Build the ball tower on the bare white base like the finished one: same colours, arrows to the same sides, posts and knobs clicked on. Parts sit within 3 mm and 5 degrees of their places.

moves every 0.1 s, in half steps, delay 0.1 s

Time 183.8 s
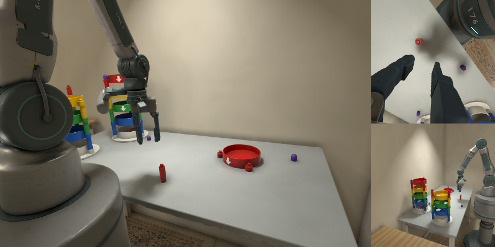C517 R459566415499600500400499490042e431421371

R545556463498502498500
R526542480
R511524493
hold
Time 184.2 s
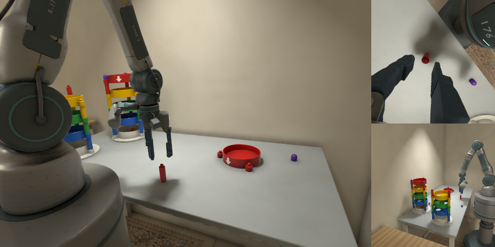C517 R468576408499600500400499492042e442425377

hold
hold
hold
hold
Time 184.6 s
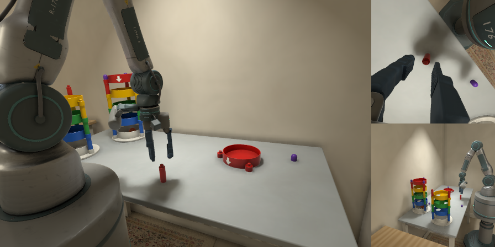C517 R468577408499600500400499492042e442425378

hold
R498502502
hold
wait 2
R494514502500502498500
